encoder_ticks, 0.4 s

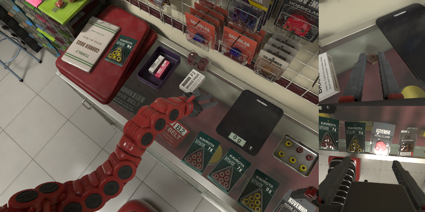R joints 68 37 -30 5 21 -40 0, 621 -350 254, 0 0 -100, 0 -100 0, 80. L joints 29 11 -28 16 -20 -20 147, 791 33 60, 72 -31 -62, -40 -92 0, 22. Torso joints 748. Camera 454 -118 940, 21 31 -92, 61 -78 -13
2822,2471,1709,2103,2289,1598,2054,80,2382,2174,1726,2227,1817,1817,3723,22,748

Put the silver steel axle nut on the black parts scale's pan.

2821,2471,1709,2102,2289,1598,2053,80,2369,2199,1729,2193,1820,1837,3799,0,748
